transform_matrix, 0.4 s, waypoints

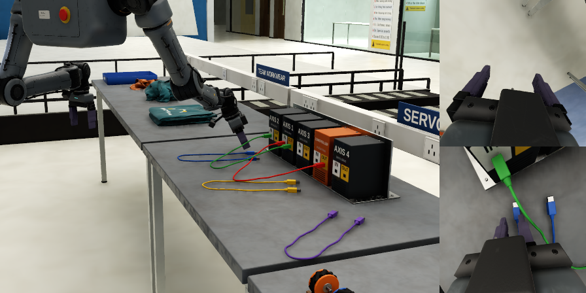R 611 -239 40, 26 -33 -91, -79 -61 0, 25. L 251 301 122, 0 0 -100, 0 -100 0, 94. Base. Camera -1152 -1352 587, 79 56 -26, 57 -82 0
right matrix: 0.558 -0.789 0.257 0.611 -0.716 -0.614 -0.333 -0.239 0.421 0.002 -0.907 0.040; gripper: 0.025
left matrix: 1.000 0.000 0.000 0.251 0.000 -1.000 0.001 0.301 0.000 -0.001 -1.000 0.122; gripper: 0.094
base: 0.000 0.000 0.000

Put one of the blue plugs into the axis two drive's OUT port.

right matrix: 0.559 -0.787 0.260 0.605 -0.714 -0.617 -0.331 -0.249 0.421 -0.001 -0.907 0.035
left matrix: 1.000 -0.001 0.000 0.252 -0.001 -1.000 0.000 0.301 0.000 0.000 -1.000 0.122
